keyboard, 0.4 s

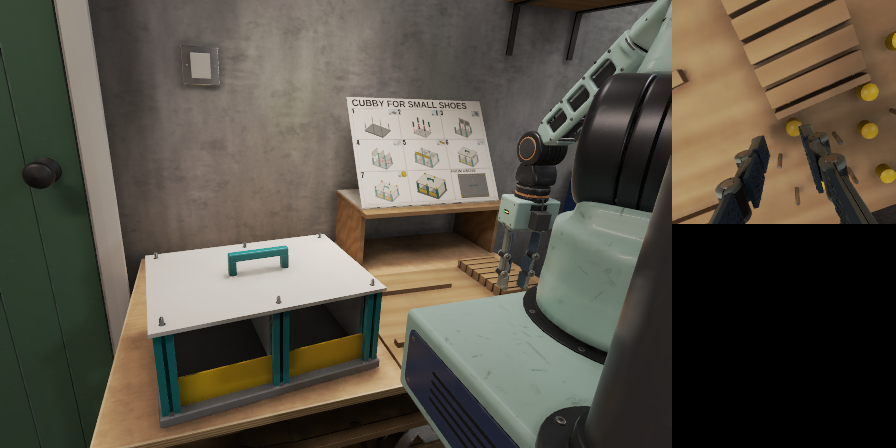R 401 379 778, -1 100 0, 99 1 15, 36. Base. Camera 453, 1 33 94, 100 -4 0

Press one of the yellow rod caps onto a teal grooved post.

> d10 f6 w3
